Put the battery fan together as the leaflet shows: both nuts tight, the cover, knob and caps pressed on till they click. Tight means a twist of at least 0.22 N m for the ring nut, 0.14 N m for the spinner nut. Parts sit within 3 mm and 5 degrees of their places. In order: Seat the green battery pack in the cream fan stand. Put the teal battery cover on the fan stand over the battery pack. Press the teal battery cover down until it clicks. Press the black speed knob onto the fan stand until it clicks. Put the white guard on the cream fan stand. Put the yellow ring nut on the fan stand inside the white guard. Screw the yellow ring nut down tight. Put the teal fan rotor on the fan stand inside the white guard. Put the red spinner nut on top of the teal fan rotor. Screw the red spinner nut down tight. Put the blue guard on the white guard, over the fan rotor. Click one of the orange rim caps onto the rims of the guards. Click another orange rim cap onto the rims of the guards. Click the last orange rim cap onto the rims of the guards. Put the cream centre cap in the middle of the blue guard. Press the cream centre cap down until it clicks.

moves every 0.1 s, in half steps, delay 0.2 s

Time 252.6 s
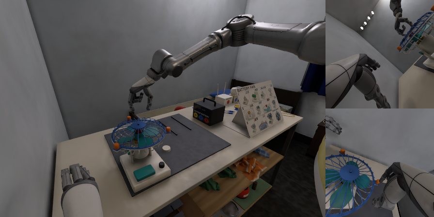C523 R479568404501600501400501498034t513517634i516587635m507547579r489543571e589490424 L445589313441559555524578442103t509510633i525388635m507387635r489387631e533601205

R586528504500546500500
R568546501499538498500
R548568498499530498500
R532586493499522498500
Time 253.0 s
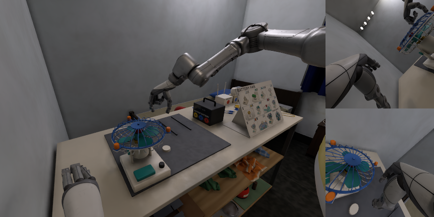C523 R499574406499600500406499534034t513516634i516586635m507547580r489543571e604499427 L445589313440559555524578442103t509510633i525388635m507387635r489387631e533601205

R513600489500514500500e485574499
R500604489
R493604487502502499500
R492596488
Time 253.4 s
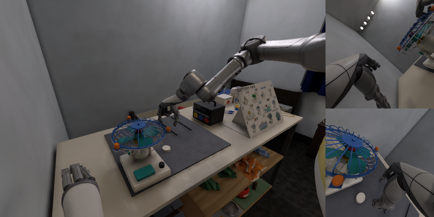C523 R504590405500600500412500547034t513516634i516586635m507547580r489544571e604510428 L445589313440559555524578442103t509510633i525388635m507387635r489387631e533601206

R492574490e481558490
R495546493e485532493
R499520496
hold
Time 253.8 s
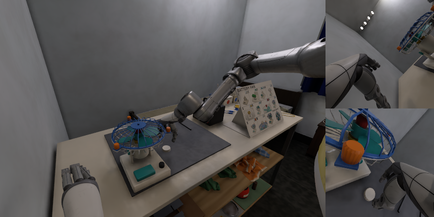C523 R502610403501600500412500548034t513516634i516586635m507547580r489544571e599525426 L445589313440559555524578442103t509510633i525388635m507387635r489387631e533601206

hold
hold
hold
R501514497498500501500
R501532497
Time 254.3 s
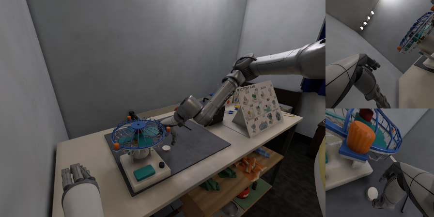C523 R502613402500600501412500548034t513516634i516586635m507547580r489544571e598527425 L445589313440559555524578442103t509510633i525388635m507387635r489387631e533601206

R501538497
R501532497
R502524499
R502518499
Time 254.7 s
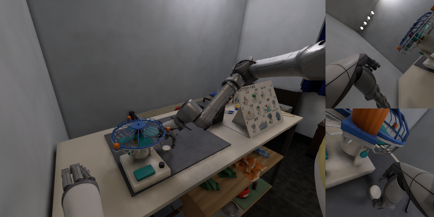C523 R502619402500600500412500548034t513516634i516586635m507547580r489544571e598532424 L445589313440559555524578442103t509510633i525388635m507387635r489387631e533601206

R501510497
hold
hold
Rt500501500i500498500
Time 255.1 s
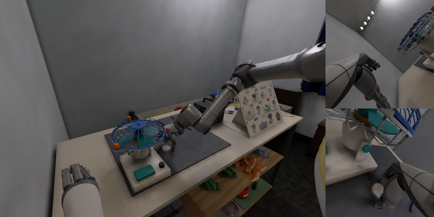C523 R502622402500600500412500548034t513516634i516586635m507547580r489544571e598534423 L445589313440559555524578442103t509510633i525388635m507387635r489387631e533601206

Rt500504500i500495500
hold
Ri500495500
Rt500503500i500495500
Rt500503500
Rt501503500i501495500
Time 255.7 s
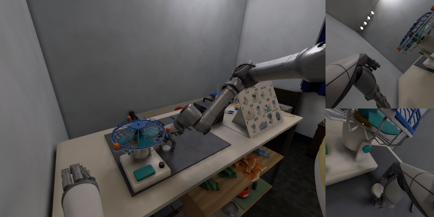C523 R502622402500600500412500548029t513519634i516582635m507547580r489544571e598534423 L445589313440559555524578442103t509510633i525388635m507387635r489387631e533601206

Rt501504500i501495500
Rt501504500
Rt501504500i500495500
Rt500503500i500496500
Rt500510498i501489498m500500498r500500498
Rt501517496i502482496m500500496r500500497
Rt501519496i503479495r500500497
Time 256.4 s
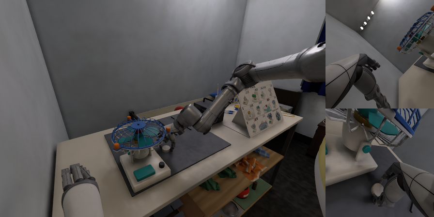C523 R502622402499600500412500548025t514522634i516579636m507547580r489544571e598534423 L445589313440559555524578442103t509510633i525388635m507387635r489387631e533601206

R504496499t501519495i503478494m500500497r500500497
R504474501t501519496m500500497r500500497
R506444504t501520496m500500497r500500497e507454513
R508416506t501520495m500500497r500500497e508432516
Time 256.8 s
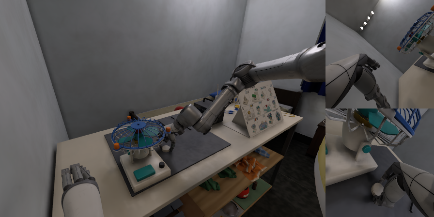C523 R502622402500600500412500548022t514524634i517578635m507547576r489544568e598534423 L445589313440559555524578442103t509510633i525388635m507387635r489387631e533601206

R510400505t501521495i502480495m500500497r500501497e512426515
R510396505t501521495m500500497r500501497e517424513
R508394506t501521495m500500497e516424509
R508396506t501520495m500501497r500501498e517422507
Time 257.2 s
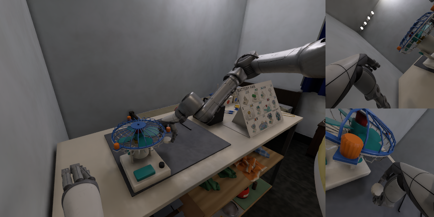C523 R504604404499600500412500548022t514524634i516577635m507547571r489544563e602518427 L445589313440559555524578442103t509510633i525388635m507387635r489387631e533601206

R506396504t501520495e514422504
R499400496t501520495r500502499e506430500
R487404488t501520495e492438496
R472424474t501520495e471452495
